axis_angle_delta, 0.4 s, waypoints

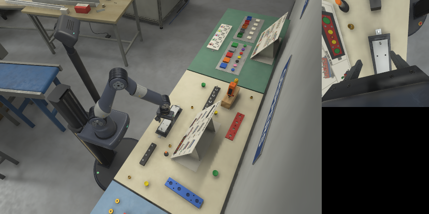R 446 185 107, 0 -7 -100, -100 0 0, 84. Base. Camera 787 -514 1356, -27 53 -81, 93 35 -9

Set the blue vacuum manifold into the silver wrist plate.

position: 3.0 -14.6 0.5; rotation: 0.05 0.01 1.00 20.2
base: 0.0 0.0 0.0
